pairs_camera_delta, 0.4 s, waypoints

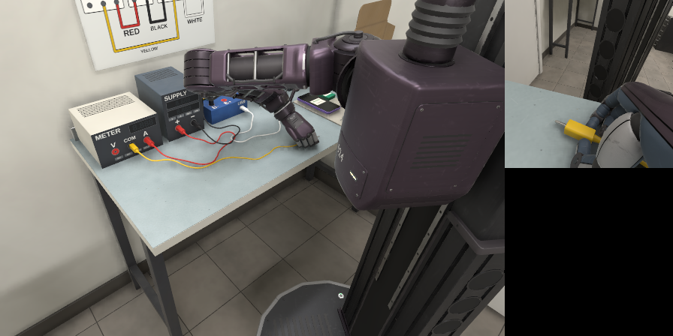R 176 -79 981, 40 53 74, 51 54 -67, 4, tips 15 26 90, 15 49 92, 6 37 62, -8 34 55, -18 33 50. Base. Camera 1322, 2 -78 -62

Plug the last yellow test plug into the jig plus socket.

position x=+0 y=-6 z=-4 rotation rx=+0.0 ry=-0.1 rz=+0.0 grip=-4 thumb thumb_x=+1 thumb_y=+11 thumb_z=-5 index index_x=+2 index_y=-11 index_z=-6 middle middle_x=+0 middle_y=+0 middle_z=-5 ring ring_x=+0 ring_y=+0 ring_z=-2 little little_x=+2 little_y=+0 little_z=-3 | base forward=+0 left=+0 turn_left=+0.0
